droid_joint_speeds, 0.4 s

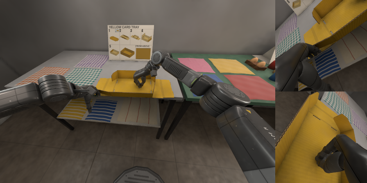R joints 93 7 -76 51 101 -68 -43, 615 52 857, 0 0 -100, 13 99 0, 0, tips 13 41 123, 21 47 124, 4 49 125, -12 51 122, -28 90 109. L joints 106 75 -93 131 61 -73 63, 448 286 875, 0 0 -100, -100 -5 0, 96, tips 16 13 123, 21 -106 124, 4 -106 125, -13 -106 122, -28 -104 102. Torso joints 183. Base. Head 6 36. Camera 159 10 1267, 70 9 -71, 10 -99 -2

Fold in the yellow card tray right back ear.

[0.00, 0.00, 0.00, 0.00, 0.00, 0.00, 0.00, 1.00, 0.000, 0.000, 0.000, 0.000, 0.000, 0.000, 0.000, 0.000, 0.000, 0.000, 0.000, 0.000, 0.000, 0.000, 0.000, 0.13, -0.21, -0.10, -0.25, 0.07, 0.03, -0.03, 0.00, 0.000, 0.000, 0.000, 0.000, 0.000, 0.000, 0.000, 0.000, 0.000, 0.000, 0.000, 0.000, 0.000, 0.000, 0.000, -0.001, 0.000, 0.000, 0.000, 0.00, 0.00]
